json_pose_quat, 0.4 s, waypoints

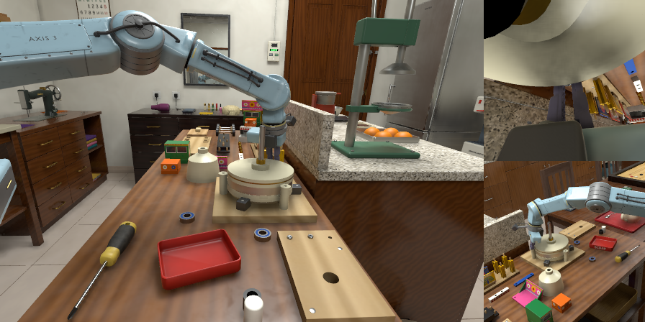R 801 -37 92, 23 14 -96, -50 86 0, 10. Base. Camera 323 -576 312, 53 79 -31, 84 -55 2
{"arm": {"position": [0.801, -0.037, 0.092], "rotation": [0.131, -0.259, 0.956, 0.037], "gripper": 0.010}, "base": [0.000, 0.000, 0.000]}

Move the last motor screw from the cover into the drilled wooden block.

{"arm": {"position": [0.802, -0.037, 0.094], "rotation": [0.129, -0.320, 0.937, 0.046], "gripper": 0.007}}
